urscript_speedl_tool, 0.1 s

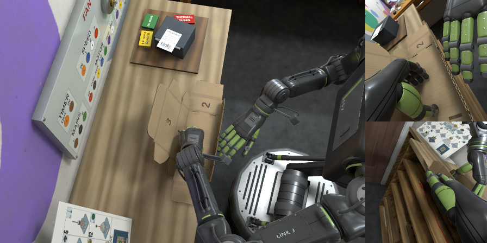R 213 1179 418, -14 96 -24, -73 -26 -64, 30, tips 55 104 74, 27 144 97, 4 153 102, -16 143 99, -37 117 91. L 52 1156 400, 0 100 1, -10 1 -100, 57, tips 14 -11 124, 21 -83 125, 4 -83 125, -12 -83 122, -28 -84 109. Base. Camera 1973, 1 92 39, 100 -1 0

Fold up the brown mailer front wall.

speedl(in_tool([-0.077, 0.042, 0.059, 0.00, 0.00, 0.00]), a=5) # right
rq_move(177) # right
set_thumb([0.000, 0.000, 0.000]) # right
set_index([0.000, 0.000, 0.000]) # right
set_middle([0.000, 0.000, 0.000]) # right
set_ring([0.007, 0.021, -0.015]) # right
set_little([-0.011, 0.013, -0.017]) # right
speedl(in_tool([0.000, 0.000, 0.000, 0.00, 0.00, 0.00]), a=5) # left
rq_move(111) # left
set_thumb([-0.009, -0.008, 0.008]) # left
set_index([-0.002, 0.006, 0.009]) # left
set_middle([0.000, 0.000, 0.000]) # left
set_ring([0.000, 0.000, 0.000]) # left
set_little([0.000, 0.000, 0.000]) # left
set_base([0.000, 0.000, 0.00])
